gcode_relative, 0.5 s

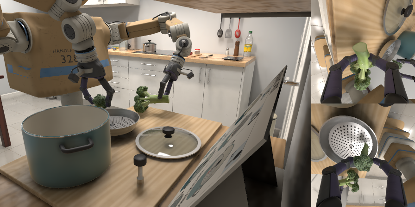R 354 -156 111, -4 27 -96, -99 -13 0, 46, tips 0 -31 146, 0 31 146. L 447 82 80, -8 -60 -80, 22 -79 57, 21, tips 0 19 145, 0 -19 146. Base. Camera 870 -644 341, -50 80 -32, 85 53 2

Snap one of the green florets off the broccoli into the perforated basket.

T1 G91 G1 X1.7 Y-3.3 Z-36.4 A0.0 B0.0 C0.0 S31.2
T2 G91 G1 X0.0 Y0.0 Z0.0 A0.0 B0.0 C0.0 S6.4
